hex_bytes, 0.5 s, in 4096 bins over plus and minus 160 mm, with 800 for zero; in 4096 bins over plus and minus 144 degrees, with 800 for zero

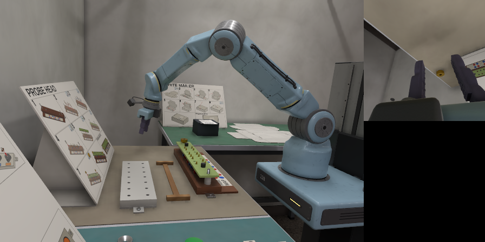R -133 215 975, -18 98 4, -19 0 -98, 38. Base. Camera 306, 1 17 98, 100 -7 0

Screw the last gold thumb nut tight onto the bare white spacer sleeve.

2C9830A4079A7A0687799800800800
